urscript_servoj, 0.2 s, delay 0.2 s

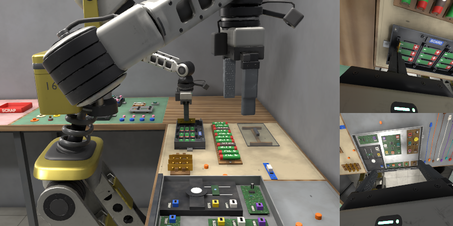R joints 141 81 -111 108 -72 115 -150, 330 -399 315, 0 0 -100, 0 -100 0, 110. L joints 85 86 -104 119 80 -74 28, 329 378 49, 0 1 -100, -12 -99 -1, 1. Torso joints 374. Base. Camera 177 -937 449, 6 96 -27, 100 -7 -3
servoj([2.4692, 1.4069, -1.9444, 1.8927, -1.2599, 2.0105, -2.6126]) # right
rq_move(0) # right
servoj([1.4876, 1.4981, -1.8104, 2.0823, 1.3928, -1.2970, 0.4877]) # left
rq_move(253) # left
set_torso([0.374])
set_base([0.000, 0.000, 0.0000])

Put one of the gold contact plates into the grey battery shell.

servoj([2.4694, 1.4042, -1.9442, 1.8928, -1.2584, 2.0103, -2.6102]) # right
servoj([1.4803, 1.5069, -1.8140, 2.0733, 1.4004, -1.2847, 0.4642]) # left
rq_move(255) # left
set_base([0.000, 0.000, 0.0004])
